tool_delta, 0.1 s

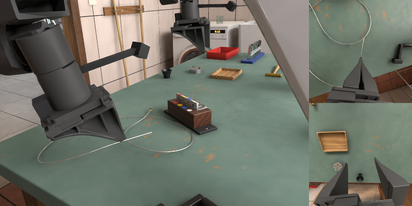R 161 133 835, 6 100 -2, -38 1 -92, 75. L -67 198 370, 23 97 11, 44 0 -90, 0. Camera 259, -2 36 93, 100 5 0

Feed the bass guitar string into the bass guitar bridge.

R500500500 L520482504506502501500
